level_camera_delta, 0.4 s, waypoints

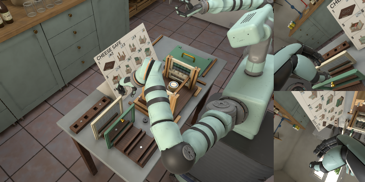R 210 472 984, -81 -58 -3, -52 75 -39, 18, tips 13 24 105, 21 55 105, 6 55 105. L -42 639 538, 0 100 0, 93 0 -36, 26, tips 12 -20 105, 20 -59 106, 6 -58 105. Base. Camera 917, 0 76 65, 100 0 0

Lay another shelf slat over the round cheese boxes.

R502481566373520512501i500499500m500500500 L500500500500500500501t500501500i500500500m500500500
